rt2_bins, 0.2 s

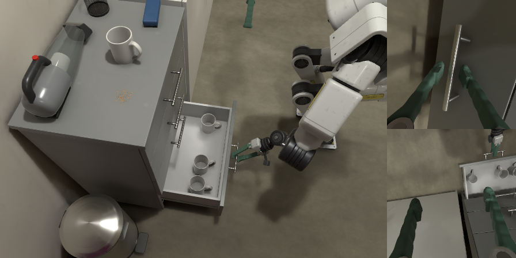R 524 18 773, -3 0 -100, 0 100 0, 124. L 464 358 169, 71 20 -68, 69 0 72, 32. Camera 567 977 1521, 9 -48 -87, -98 -17 -1

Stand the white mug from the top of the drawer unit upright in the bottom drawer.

0 128 128 128 128 128 128 0 118 125 138 127 128 128 190
